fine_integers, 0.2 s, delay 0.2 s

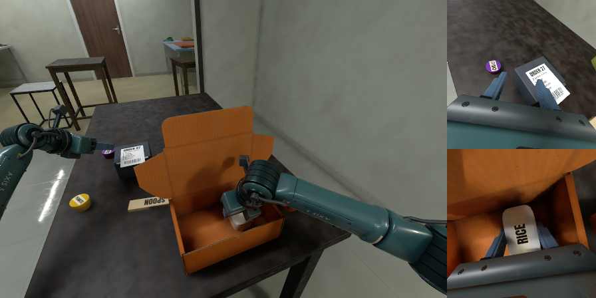R 483 39 31, 37 23 -90, 52 -85 0, 57. L 595 508 125, 81 -12 -58, -15 -99 -1, 61. Base. Head 10 33. Camera 117 15 473, 82 14 -55, 17 -99 0
48307,3885,3095,-28400,-8036,-6482,5745,59458,50798,12488,27272,-2150,14104,6067,0,0,0,1701,5812

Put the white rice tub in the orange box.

48293,3845,3094,-28409,-8026,-6463,5255,64713,56694,9394,28721,2145,14109,6067,-12,1,1,1701,5812
